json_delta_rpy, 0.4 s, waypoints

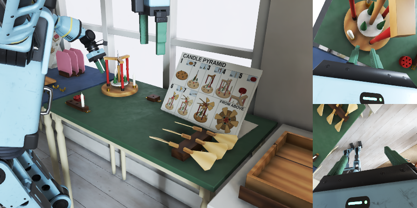R 352 -320 456, 0 0 -100, 0 -100 0, 110. L 391 631 102, 33 -34 -88, -72 -69 0, 32. Base. Camera 117 -992 613, 32 86 -41, 94 -34 0

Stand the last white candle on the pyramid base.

{"right": {"position": {"x": -0.3, "y": 0.0, "z": 0.1}}, "left": {"position": {"x": -128.3, "y": -96.1, "z": 41.1}, "rotation": {"roll": 0.0, "pitch": -0.2, "yaw": -25.0}}}
